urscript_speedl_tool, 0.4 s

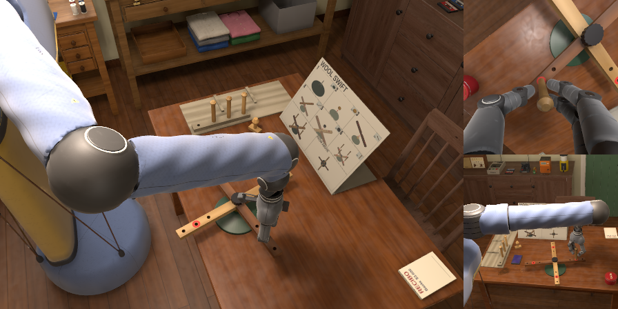R 112 1006 572, 3 100 5, 26 -5 96, 21, tips 0 -23 177, 15 21 178, -15 21 178. Base. Camera 1917, 1 77 64, 100 -1 0

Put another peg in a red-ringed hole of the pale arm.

speedl(in_tool([-0.002, 0.004, -0.050, 0.00, 0.00, 0.00]), a=5)
rq_move(191)
set_thumb([0.000, -0.024, 0.000])
set_index([0.000, 0.028, 0.000])
set_middle([0.000, 0.026, 0.000])
set_base([0.000, 0.000, 0.000])
